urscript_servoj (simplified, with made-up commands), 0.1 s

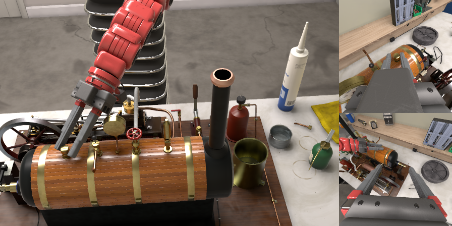R joints 64 25 -32 14 21 -33 156, 749 -205 1315, 60 51 -62, 54 -83 -16, 80. L joints 36 25 -25 4 12 -13 -27, 881 36 1168, 75 -42 -51, -49 -87 0, 25. Torso joints 841. Camera 1370 286 1782, -69 -5 -72, -5 100 -3
right: servoj([1.1163, 0.4314, -0.5553, 0.2476, 0.3634, -0.5824, 2.7279])
right: rq_move(0)
left: servoj([0.6283, 0.4363, -0.4389, 0.0675, 0.2040, -0.2315, -0.4698])
left: rq_move(175)
set_torso([0.841])

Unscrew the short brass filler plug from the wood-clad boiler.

right: servoj([1.1180, 0.4297, -0.5580, 0.2501, 0.3572, -0.5849, 2.7285])
left: servoj([0.5725, 0.4234, -0.3848, 0.0922, 0.3391, -0.2642, -0.6407])
left: rq_move(254)
